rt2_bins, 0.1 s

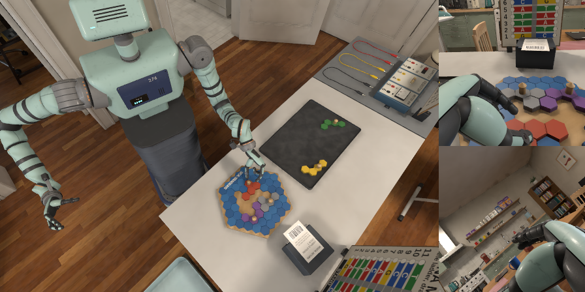R 336 -422 146, 58 80 13, 77 -59 22, 81, tips 13 -10 103, 18 89 104, 3 90 105. L 517 217 69, 43 -52 -74, -78 -62 -1, 15, tips 13 -20 105, 13 -59 105, 6 -37 62. Base. Camera 795 -47 930, -47 22 -85, 48 87 -4

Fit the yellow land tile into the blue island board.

0 128 128 128 128 128 128 0 128 128 128 128 128 128 128 128 128 130 138 132 129 129 142 209 128 128 128 128 128 128 128 128 128 128 128 128
